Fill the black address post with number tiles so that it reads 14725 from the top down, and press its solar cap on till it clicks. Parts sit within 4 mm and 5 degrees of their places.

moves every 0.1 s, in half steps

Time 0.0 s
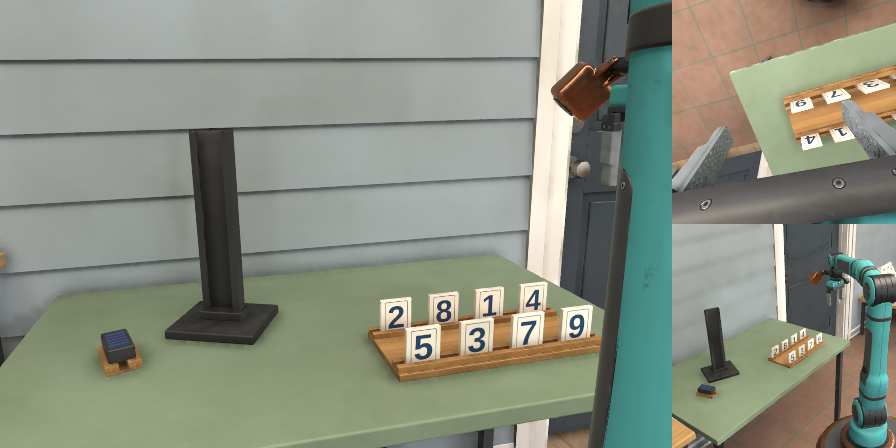C514 R612536429500600500402500482110

R499498498500500500463
R486506498502500501500
R470518497504500501500
R439536494510498501500
R411552492518498503500
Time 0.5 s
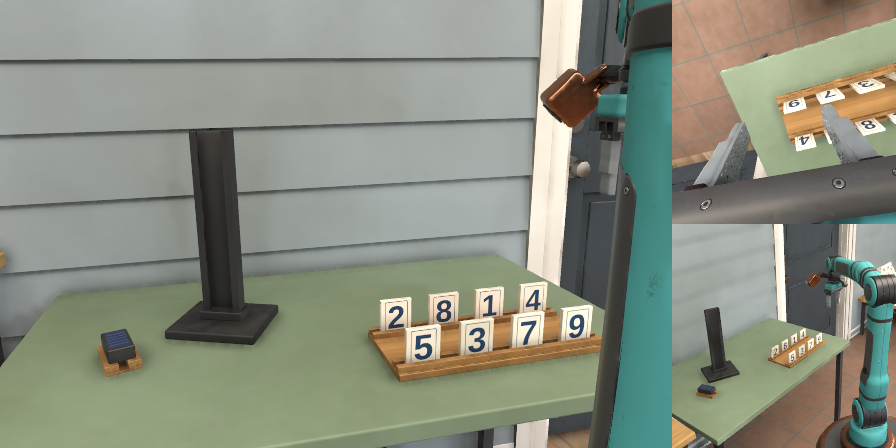C514 R606540429499600503402500482073

R386568491528498504500
R371574491534498506500
R366578489539496508500
R361578490543496511500
R361576490545496511500
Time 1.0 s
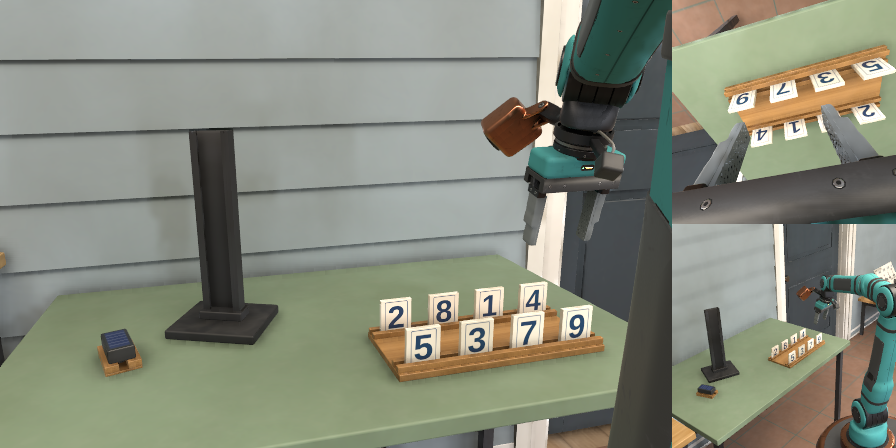C514 R578556428495596528402501479073

R363576490545496511500
R363578490545496511500
R364580493543496511500
R370582495538496511500
R380584498534496510500
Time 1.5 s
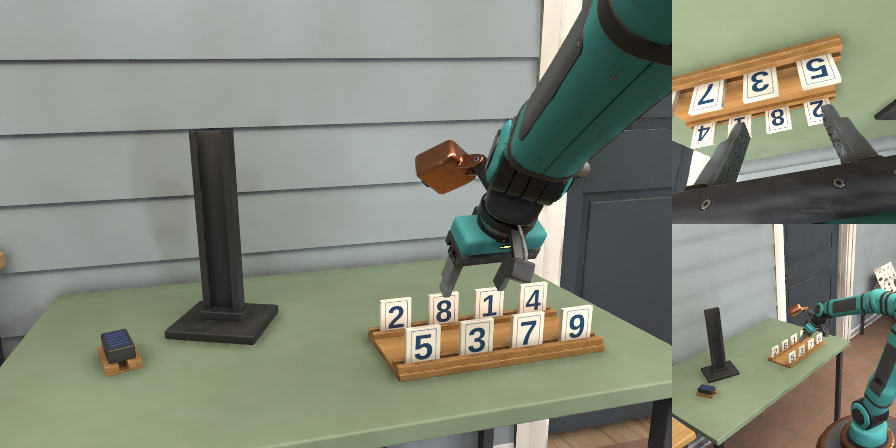C514 R549574427487582555403501477073

R403580502527498508500
R431570509519498506500
R460548509
R482526505
hold
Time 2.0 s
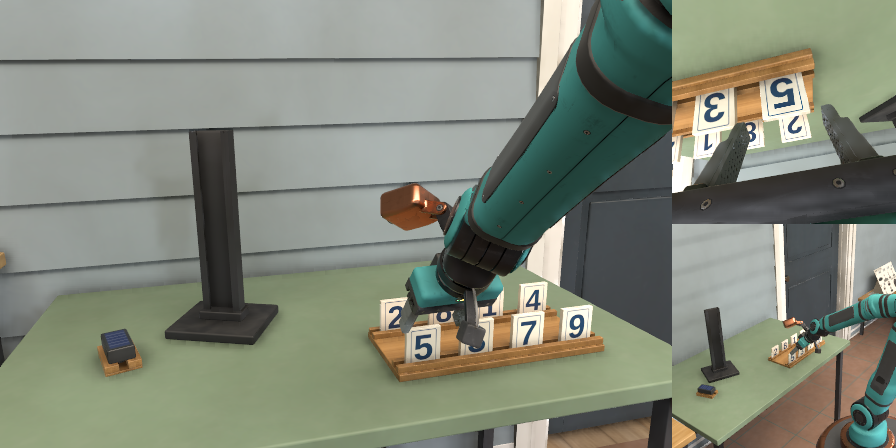C514 R538586428485576564403500476073

R499498498502500501500
hold
hold
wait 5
R498506508
R494518519
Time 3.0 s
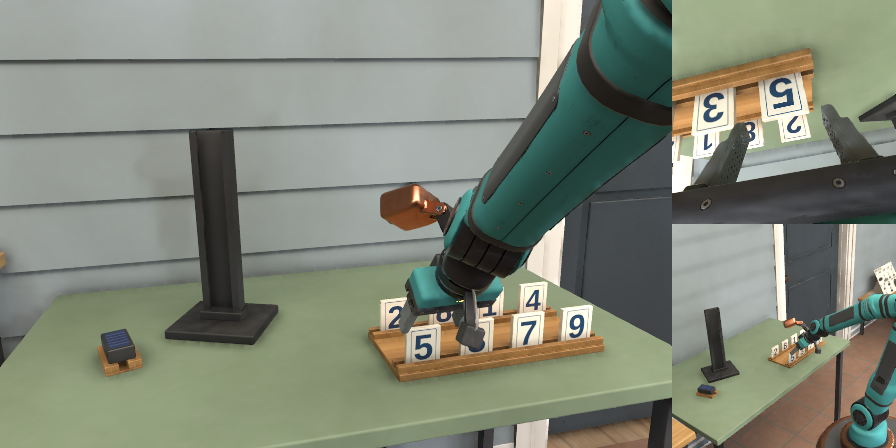C514 R537586428485575564403500476073

R491532531
R491540537
R492538535
R493534529
R495520517
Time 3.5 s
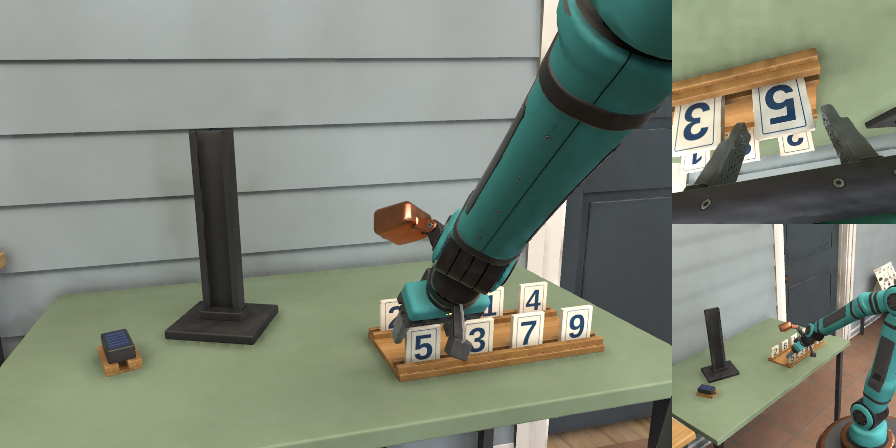C514 R536594436485575564403500476073

hold
hold
hold
R501498498500500500460
R501498498500500500460
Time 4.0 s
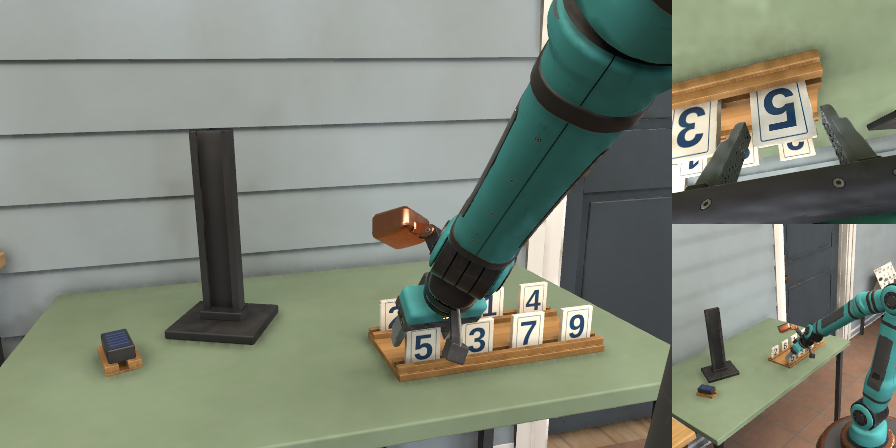C514 R535595437485575564403500476061

R501498498500500500460
R501498498500500500460
R501496498500500500490
R501486498500500500490
R498472499500500500490
R494448500
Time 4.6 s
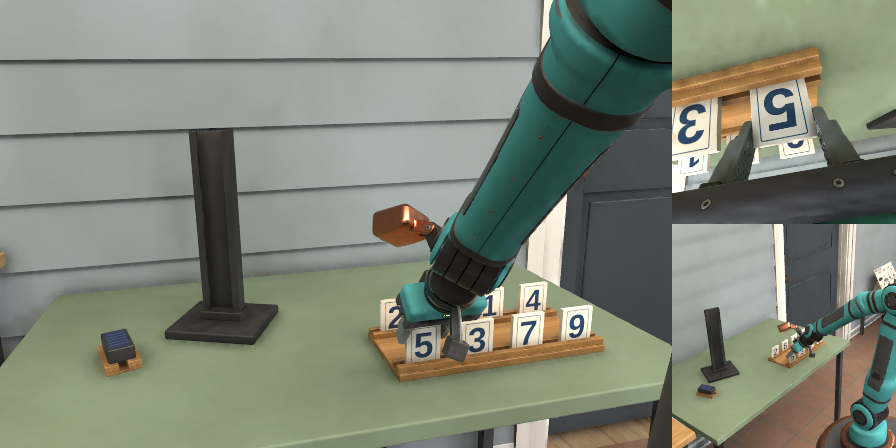C514 R535594437485575564403500476055

R484424504
R463396512502502501500
R439378522502506501500
R420370530501510502500
R408370535499512502500
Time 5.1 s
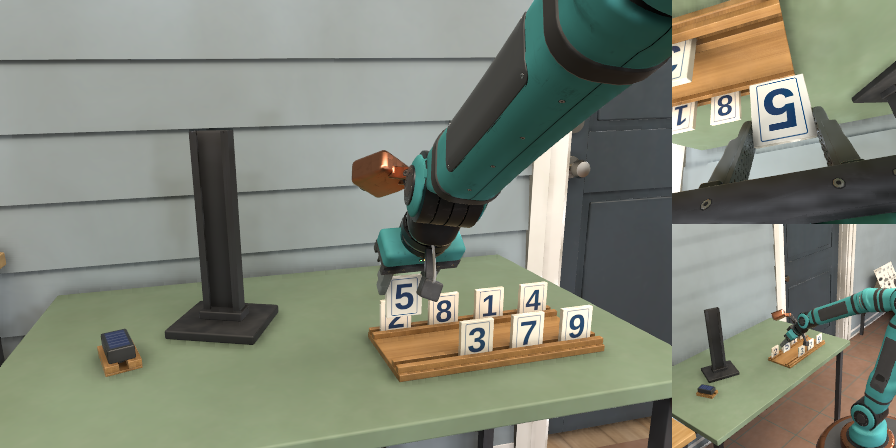C514 R526573440486575565402500479055

R401376539499514502500
R396380542500516500500
R393382543502516501500
R393384543502518501500
R391386543502518501500
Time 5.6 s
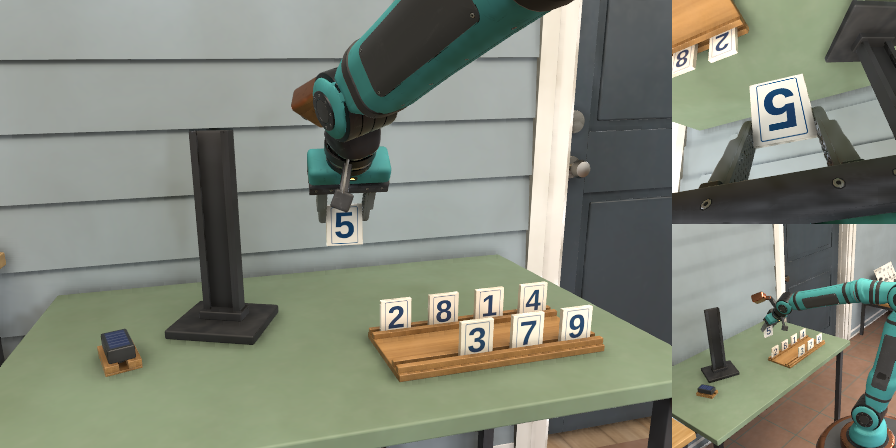C514 R504547450494575565400500491055

R391388545502518501500
R390390547502518501500
R389392550501520502500
R388394552501520502500
R388396554500518500500
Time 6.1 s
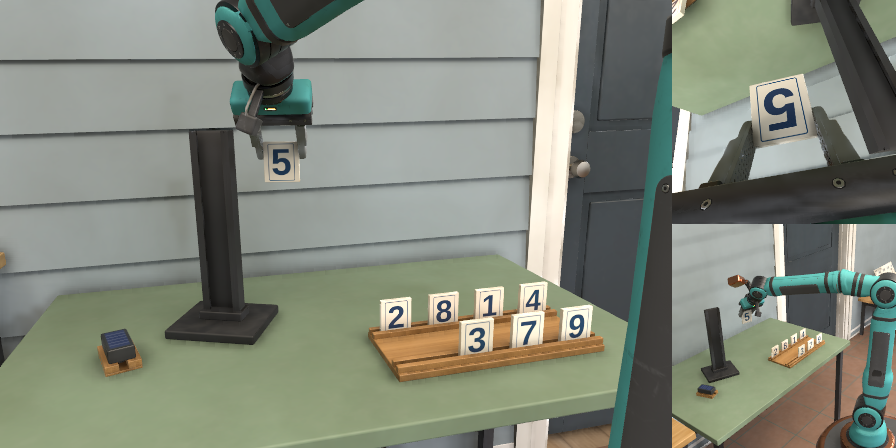C514 R480524460503575566400500506055

R387400558500516500500
R387402562500514500500
R392412568502512501500
R402422571502510501500
R422444566502508501500
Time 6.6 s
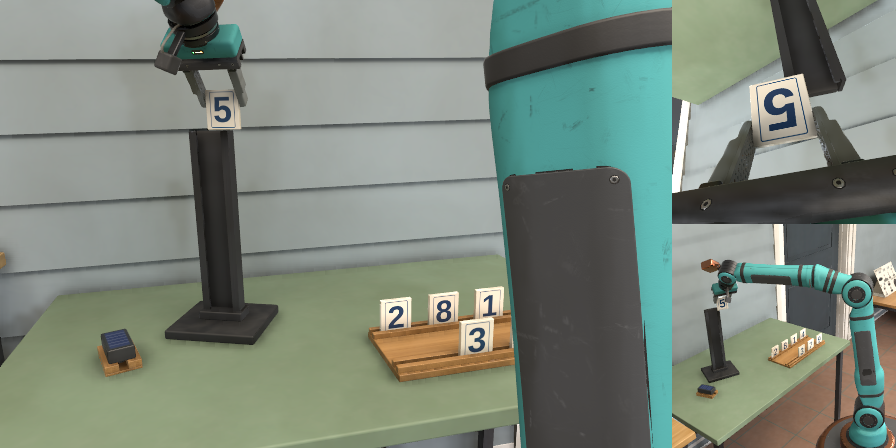C514 R456504474511575565401500516055

R445464557
R472482538
hold
hold
R502498499500502500500
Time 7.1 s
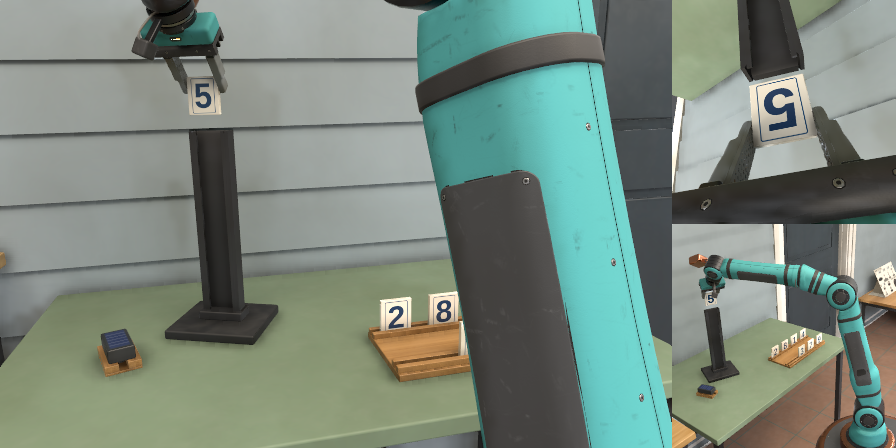C514 R449500482512575565402500518055

hold
hold
R505500504
R507504506
R507512511
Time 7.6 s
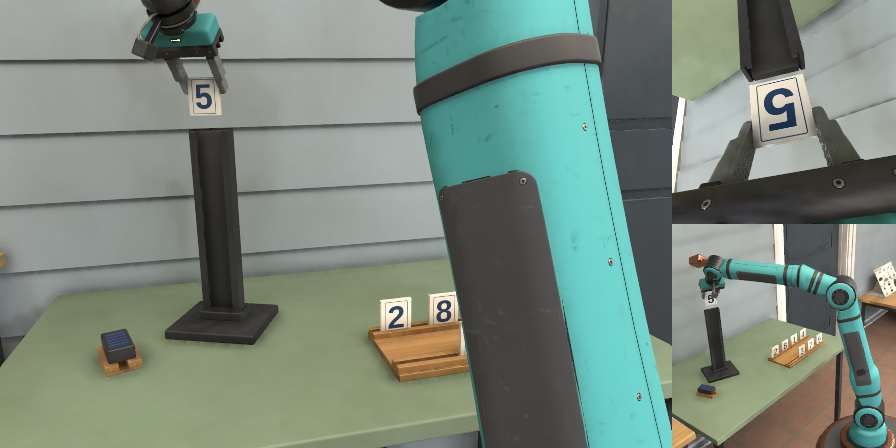C514 R449500483513575565402500519055

R505516510
R506518508
R503518503
R502518499
R503518497
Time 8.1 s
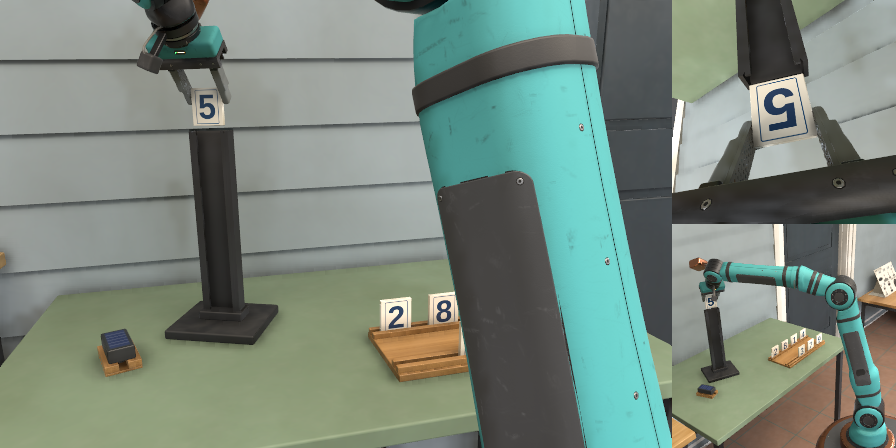C514 R450505485513575565402500519055

R503520497
R502522499
R502524499
R502526499
R502528499
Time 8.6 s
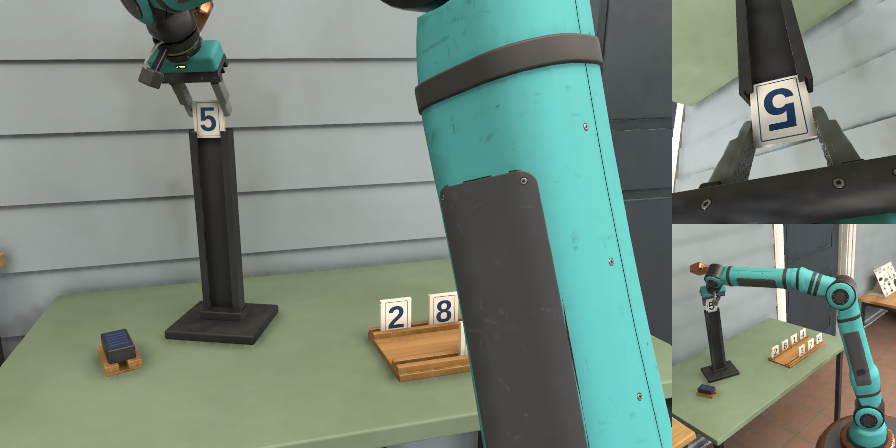C514 R450510485513575565402500519055

R502526499
R502516499
hold
hold
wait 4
R505496497
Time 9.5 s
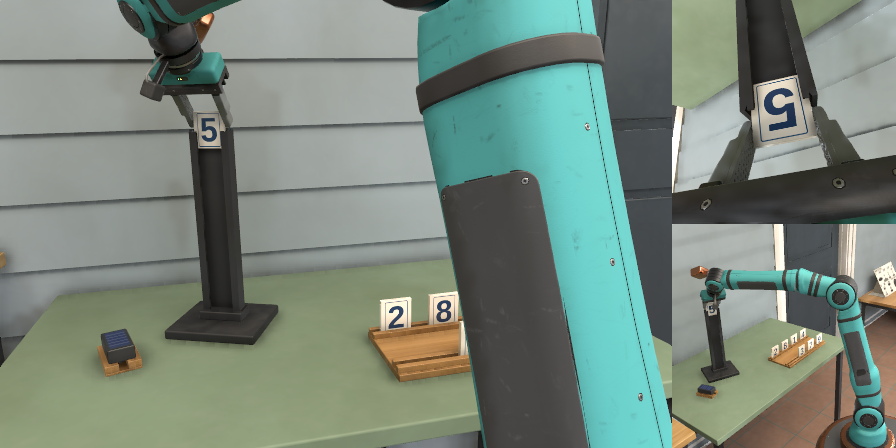C514 R450514485513575565402500519055

hold
hold
hold
R502496499500500500518
hold
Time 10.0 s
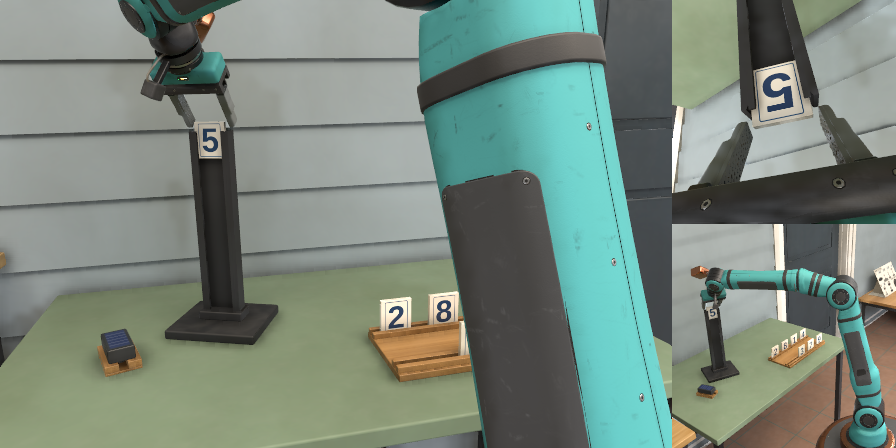C514 R450514485513575565402500519073

hold
hold
R504496495
R504488480500498500500
R512482460500496500500
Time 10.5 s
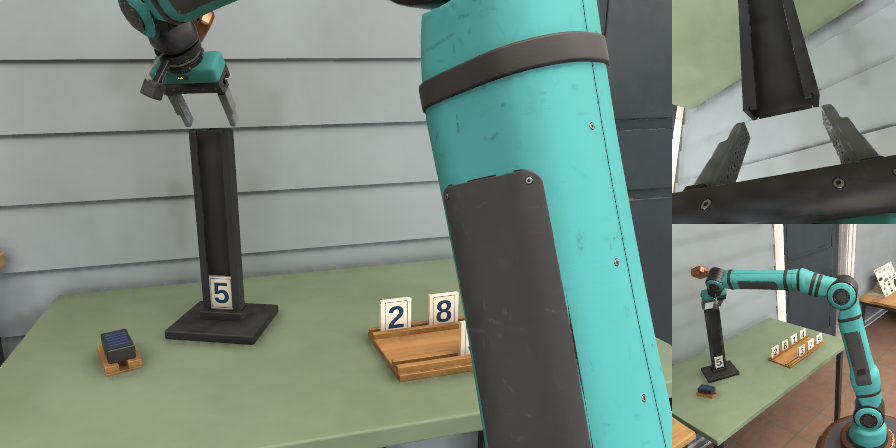C514 R450513483512575565402500519073

R544492438500490500500
R581510424500482500500
R613538427500476500500
R627558438500470500500
R631576453500468500500
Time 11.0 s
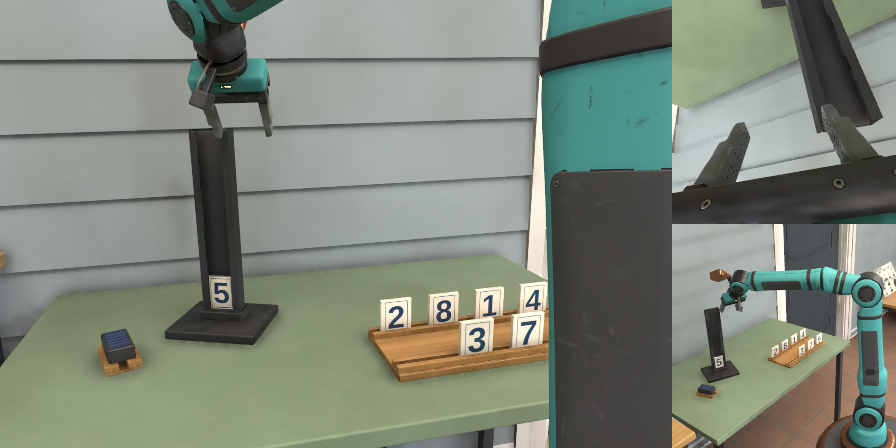C514 R469519469502575566400501503073

R630584462499466502500
R629590467499466502500
R626594471499468502500
R623600474500474500500
R620606477500480500500
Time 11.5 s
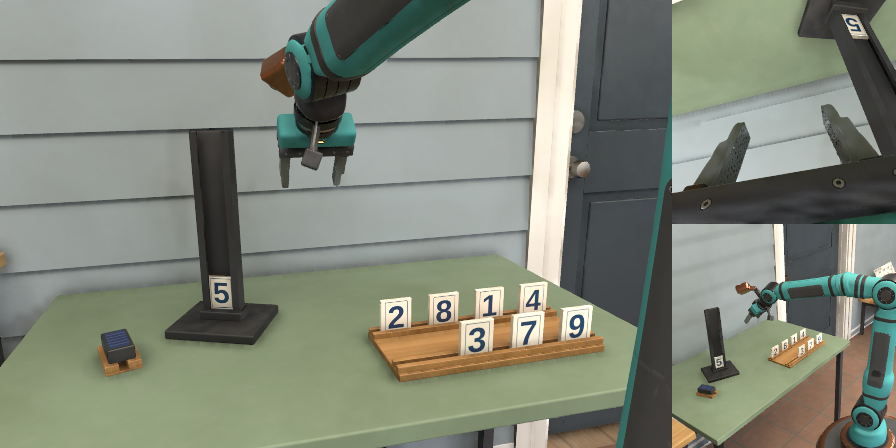C514 R496540463486575565402500479073

R619610479
R616614480
R614618482
R607624484
R596626485
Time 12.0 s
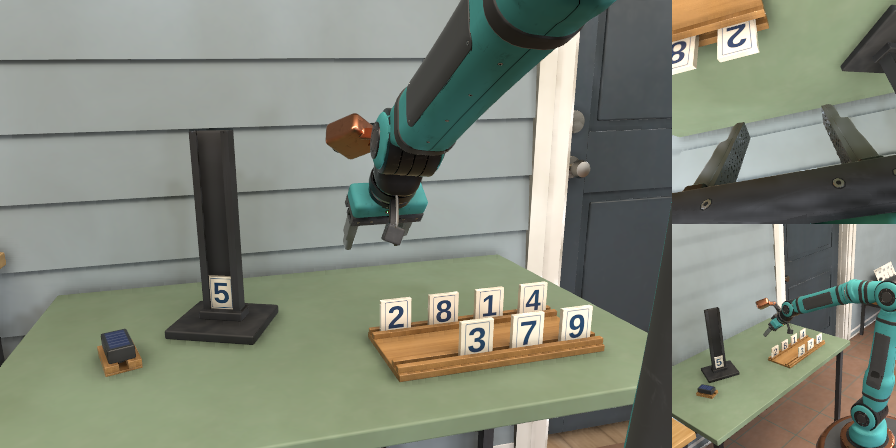C514 R520566459483575564403499476073

R583624487
R561606491
R542582494
R520548496
hold
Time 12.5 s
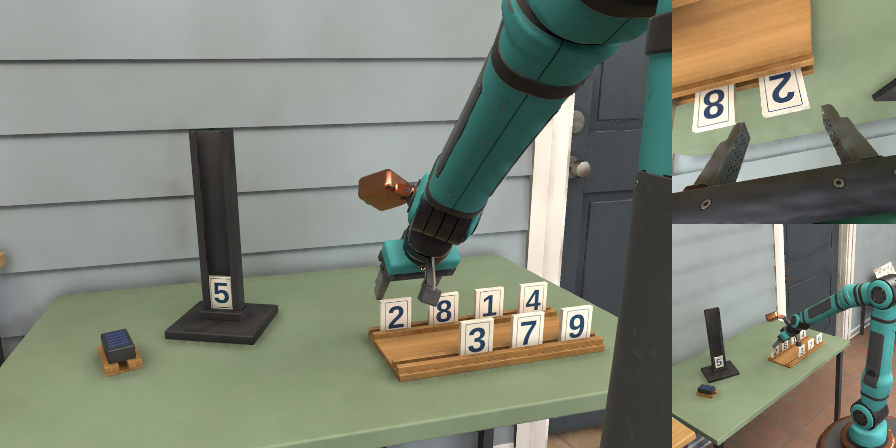C514 R531585458484575564403499476073

hold
R501498498
hold
R500500500
R496508507
R493520517
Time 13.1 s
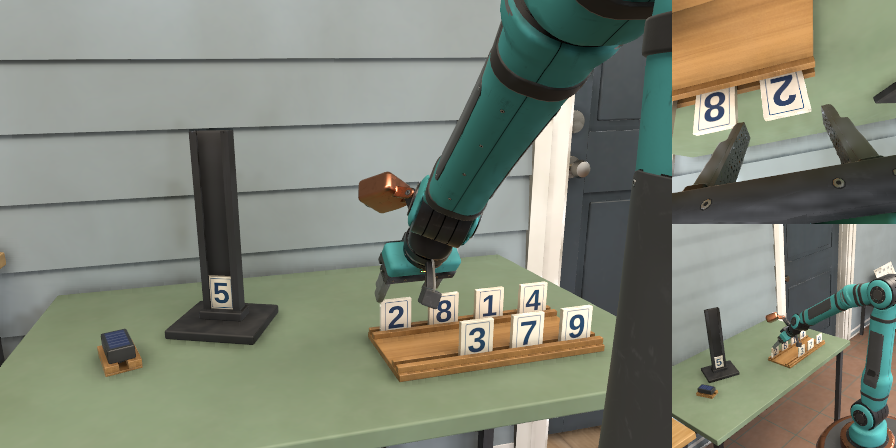C514 R531586458484575564403500476073

R490532528
R490540534
R490540533
R491534529
R495520517
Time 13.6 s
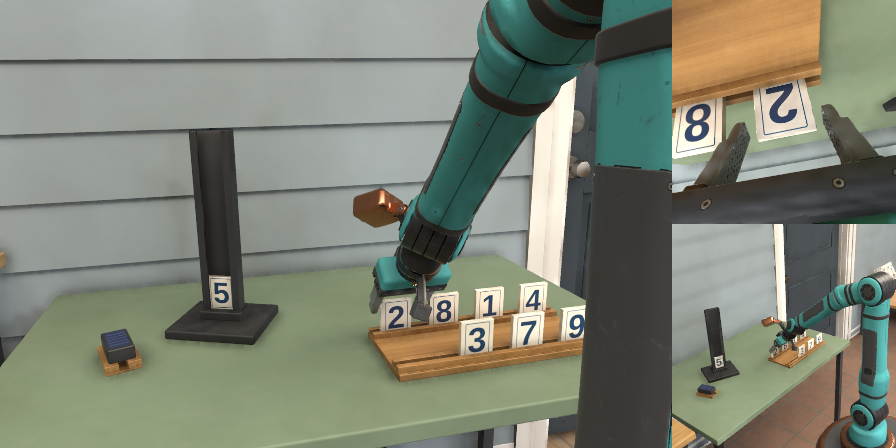C514 R529593464484575564403500476073

hold
hold
hold
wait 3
R498498499
R496498499
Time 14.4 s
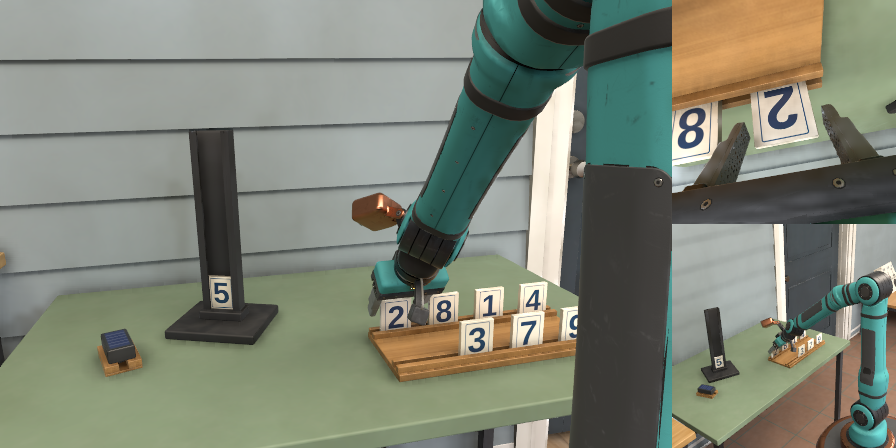C514 R528595466484575564403500476073

hold
hold
hold
R501498498500500500460
R501498498500500500460
R501498498500500500460
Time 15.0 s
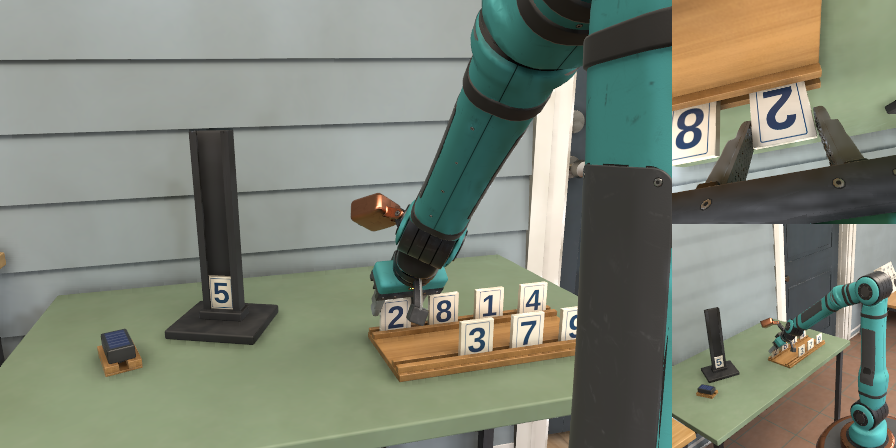C514 R528595466484575564403500476059

R501498498500500500490
R501496498500500500490
R501488498500500500490
R501474498
R498450499
R492428500
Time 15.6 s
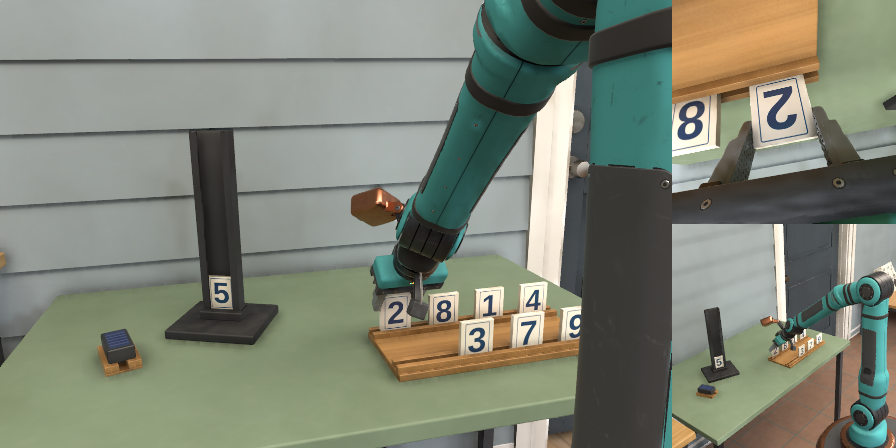C514 R528593466484575564403500476055

R477398499500502500500
R460374501500504500500
R448358501502508501500
R439356503502512501500
R432358503502514501500
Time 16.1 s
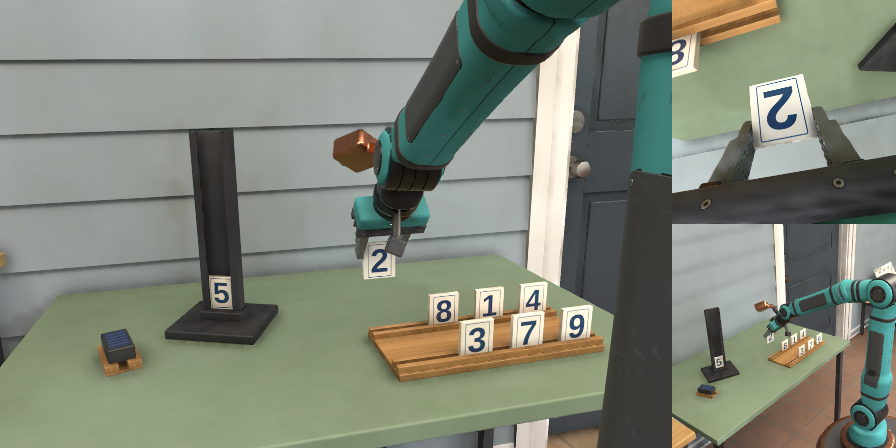C514 R520567466487575565402500480055

R425360505500516500500
R419362505500518500500
R417366505500518500500
R413370505502518501500
R408374506502518501500
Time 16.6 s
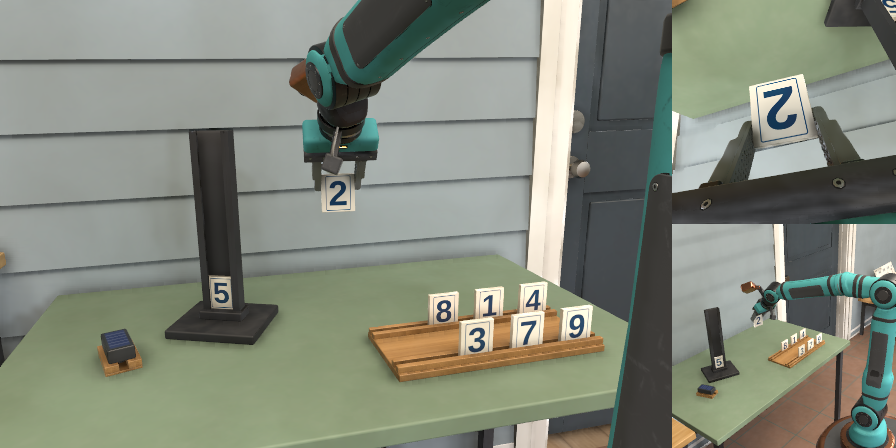C514 R503538468496575566400500493055

R402378508502520501500
R397384511500520500500
R390390513500520500500
R385398516500518500500
R378408518502516501500
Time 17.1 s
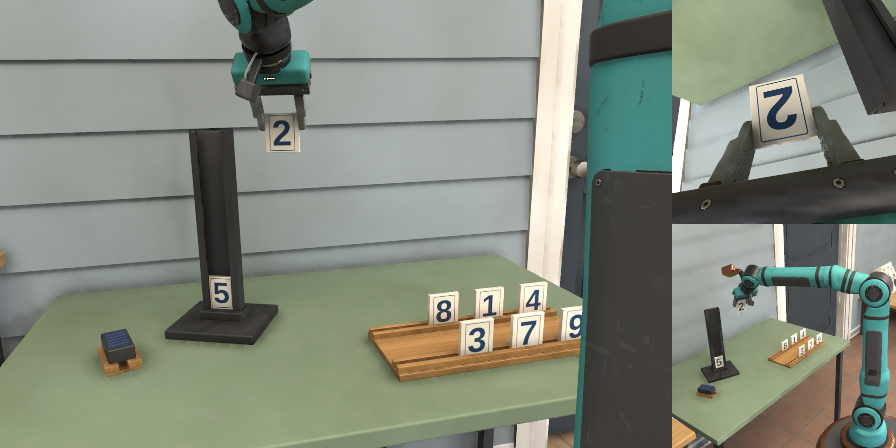C514 R482515470505575565400500507055

R374418525502514501500
R373436533502514501500
R379454543500512500500
R403474546
R431486542500504500500
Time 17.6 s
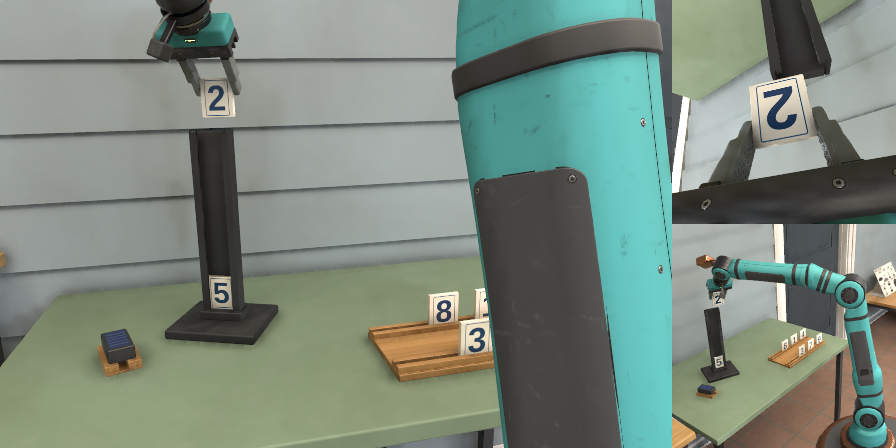C514 R453500478512575565402501518055

R467492528501502502500
hold
R499496502
hold
hold
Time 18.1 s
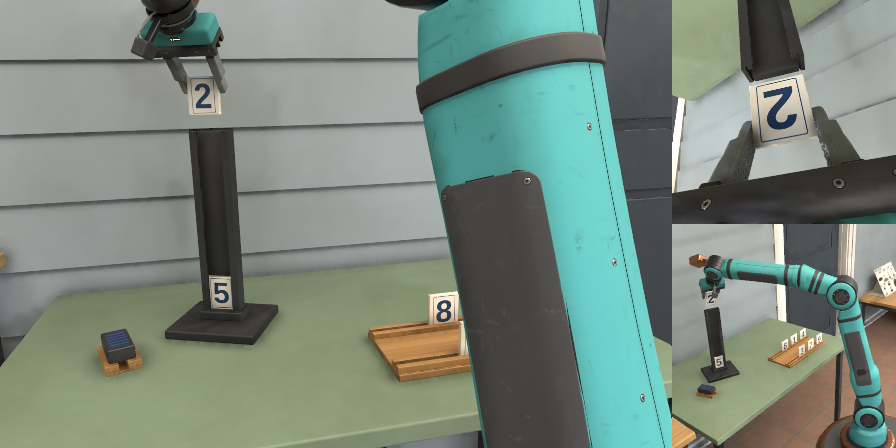C514 R449500482512575565402500519055

hold
hold
R505496497
hold
hold
R504496499
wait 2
